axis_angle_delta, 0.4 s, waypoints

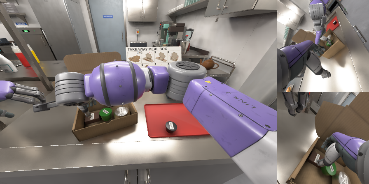R 535 122 969, 12 3 -99, 98 16 13, 48, tips 15 15 125, 21 78 125, 4 78 125, -13 78 121. L 497 290 1049, 32 -10 -94, -17 97 -16, 75, tips 15 -2 125, 21 -92 126, 4 -92 126, -12 -92 122. Base. Head -14 34. Camera 189 -22 1271, 80 -20 -56, -25 -97 0

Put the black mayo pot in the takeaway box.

right position: -2.5 -6.0 4.2; rotation: -0.12 0.10 0.99 7.2; thumb: 0.0 0.0 0.0; index: 0.0 0.0 0.0; middle: 0.0 0.0 0.0; ring: 0.0 0.0 0.0
left position: 0.0 0.0 0.0; gripper: 7.5; thumb: 0.0 0.0 0.0; index: 0.0 0.0 0.0; middle: 0.0 0.0 0.0; ring: 0.0 0.0 0.0
base: 0.0 0.0 0.0
